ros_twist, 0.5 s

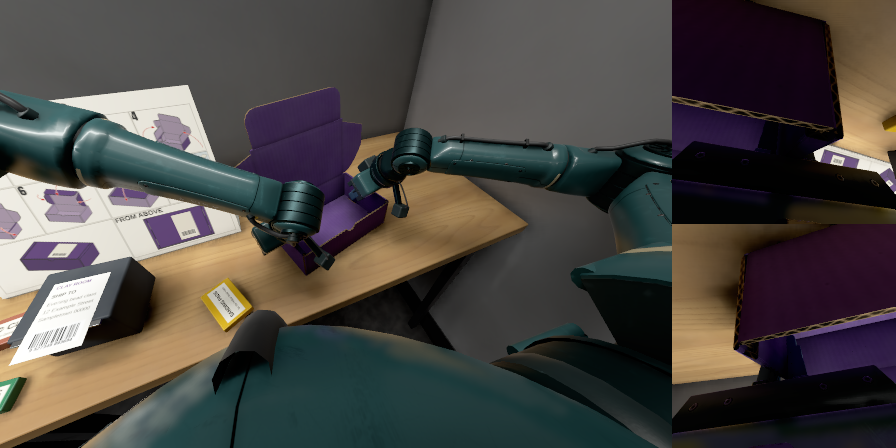R 511 -196 33, 54 22 -81, -38 93 0, 10. L 432 7 23, 53 20 -82, -36 93 -1, 16. Base. Head -16 48. Camera 103 -22 398, 65 -19 -74, -28 -96 0

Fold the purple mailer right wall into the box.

right_twist: {linear: {x: 0.000, y: 0.000, z: -0.025}, angular: {x: 0.00, y: -0.01, z: 0.00}}
right_gripper: {position: 0.007}
left_twist: {linear: {x: 0.000, y: 0.000, z: 0.000}, angular: {x: 0.00, y: 0.00, z: 0.00}}
left_gripper: {position: 0.015}
cmd_vel: {linear: {x: 0.000, y: 0.000}, angular: {z: 0.000}}
head: {pan: 0.00, tilt: 0.00}
